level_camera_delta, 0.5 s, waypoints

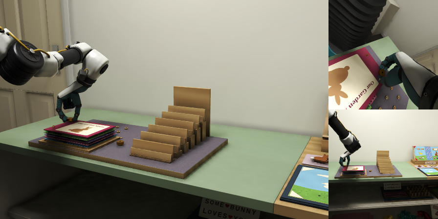R -344 320 1268, 0 100 0, -99 0 12, 20, tips 15 29 125, 24 64 125, 6 64 126, -10 40 66, -21 39 60. Base. Camera 400, 0 23 97, 100 1 0

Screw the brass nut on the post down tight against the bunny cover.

R501501497499591500481t502514496i499494499m500491497r500500495l501500495 B500500500
